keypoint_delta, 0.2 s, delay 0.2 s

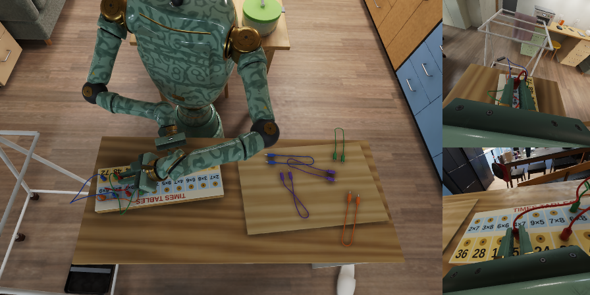R -129 899 379, 25 46 -85, -96 0 -28, 13. L -275 771 282, -87 50 -2, -1 1 100, 12. Base. Camera 1849, 4 89 46, 100 -4 0

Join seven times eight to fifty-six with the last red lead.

R500511500488499496512500503 L500500500500500488500500512 B500500500
